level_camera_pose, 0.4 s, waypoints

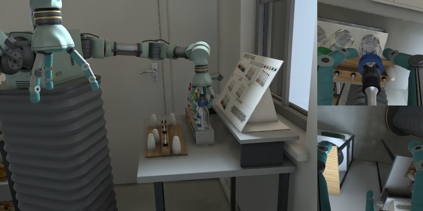R -249 116 639, 0 100 0, 34 0 94, 142, tips 0 -82 147, 71 41 147, -71 41 147. L 181 337 1190, 1 100 -1, 66 -2 -75, 54, tips 0 35 146, 30 -18 147, -30 -18 147. Base. Camera 516, -2 27 96, 100 7 0
R438529410500600500534500594142t500500500i500500500m500500500 L545584547501600499566498425054t500500500i500500500m500500500 B500500500

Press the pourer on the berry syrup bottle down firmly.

R439529410500600500534500594142 L545569548500600500566500424054m501500500
